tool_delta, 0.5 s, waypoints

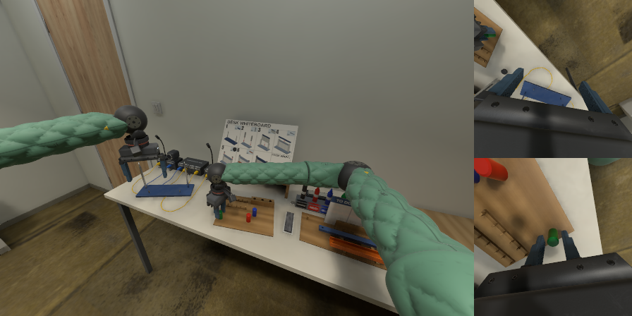R -75 540 540, 0 100 0, -54 0 -84, 33. L -332 318 500, 0 100 0, -97 0 -23, 110. Base. Camera 579, 0 44 90, 100 0 0

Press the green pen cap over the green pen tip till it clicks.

R499500507500500500467 L500500500
